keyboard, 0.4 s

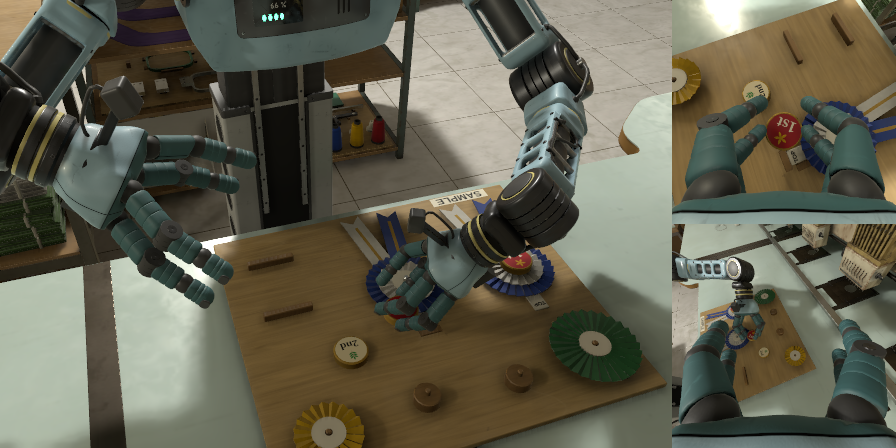R -97 360 414, 86 52 0, -5 8 -100, 112, tips 19 -66 131, 19 66 131, -19 66 131, -19 -66 131. L 77 619 560, -66 75 6, 9 0 100, 33, tips 19 25 131, 19 -25 131, -19 -28 131, -19 28 131. Base. Camera 1510, 0 66 75, 100 0 0

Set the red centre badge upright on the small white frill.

L> d7 f1 w34 e16 middle 0 1 0 ring 0 -2 -1
